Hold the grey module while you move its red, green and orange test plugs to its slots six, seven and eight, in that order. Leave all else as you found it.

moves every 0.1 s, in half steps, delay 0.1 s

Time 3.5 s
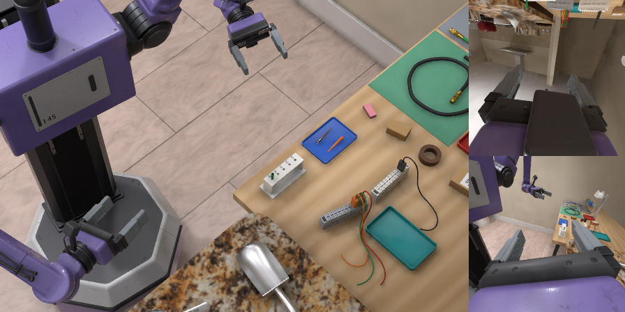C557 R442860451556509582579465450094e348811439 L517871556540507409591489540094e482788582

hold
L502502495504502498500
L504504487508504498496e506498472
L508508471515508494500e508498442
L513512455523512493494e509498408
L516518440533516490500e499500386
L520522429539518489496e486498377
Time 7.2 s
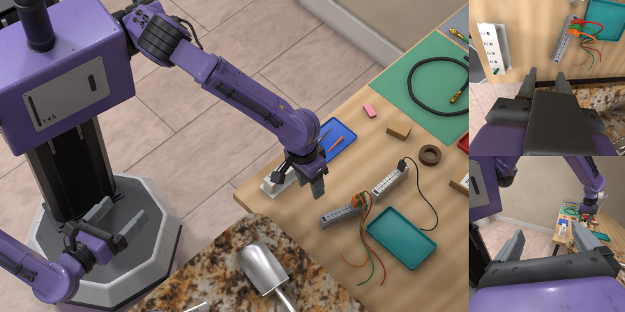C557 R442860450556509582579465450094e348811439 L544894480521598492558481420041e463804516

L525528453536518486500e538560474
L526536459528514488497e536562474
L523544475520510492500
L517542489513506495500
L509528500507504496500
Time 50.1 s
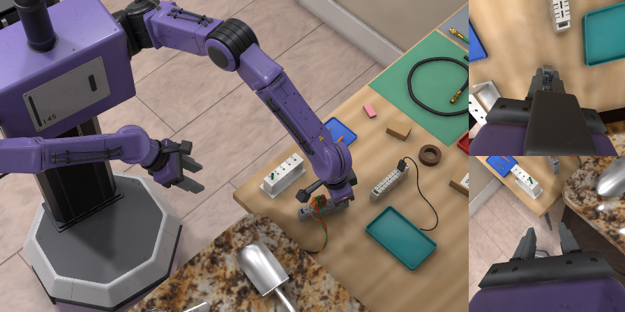C557 R478890485561579506511500401046e376809450 L565917486520598508534500406019e497820528

L556500487499482498500
L538500491
L520498494499494498500
L505498497500498500500
hold
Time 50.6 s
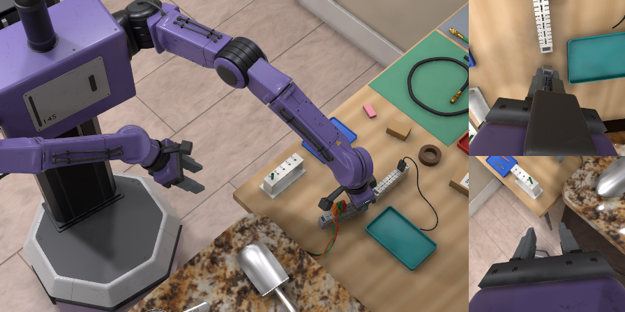C557 R478890485561579506511500401046e376809450 L574917484520597510543500410019e501833526

hold
hold
L500498500500500500515
hold
hold
hold
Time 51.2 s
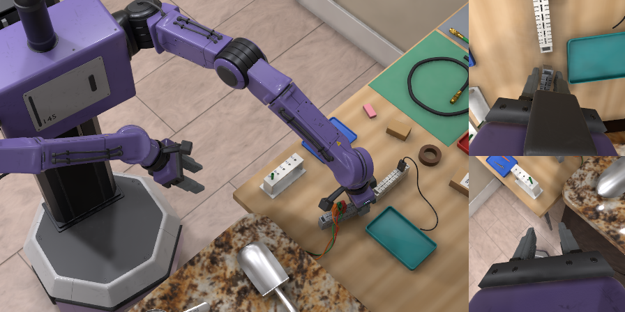C557 R478890485561579507511500401046e376809450 L574917484520597510544500410034e501833526

L500498500
L500486500
L500468500
L498446501
L497430504
L490422512
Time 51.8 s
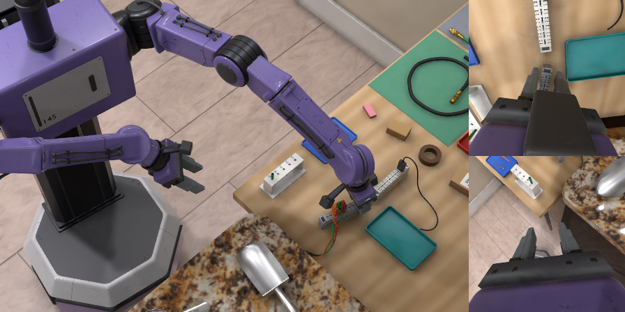C557 R478890485561579507511500401046e376809450 L574913484520597510544500410034e501831527

L483420524500500500505
L469422545e479402542
L459424564500500500504
L449428576
L448432579
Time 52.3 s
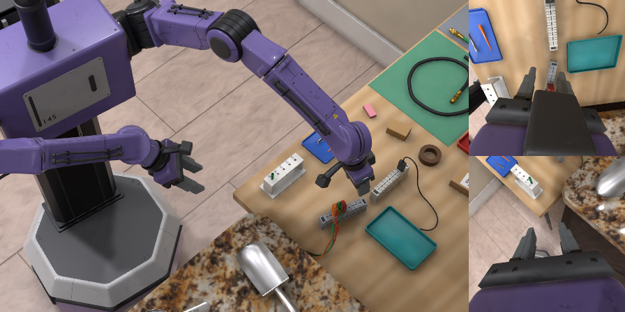C557 R478890485561579507511500401046e376809450 L570897490521597509543499410044e497814533

L455444566
L467460549
L481478528
hold
hold
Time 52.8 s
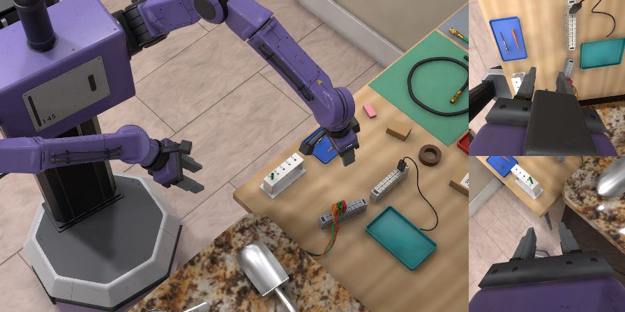C557 R477890485561579507511500401046e376809450 L562886502521597509543499410044e489798543

hold
hold
hold
hold
hold
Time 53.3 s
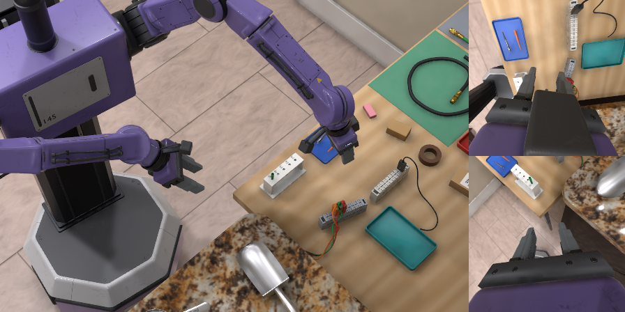C557 R477890485561579507511500401046e376809450 L562886503520597509543500410044e489798543

hold
hold
hold
hold
hold
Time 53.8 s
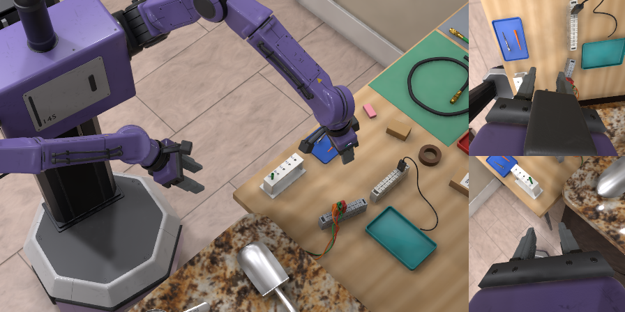C557 R478890485561579507511500401046e376809450 L562886503520598509543500410044e489798543

done
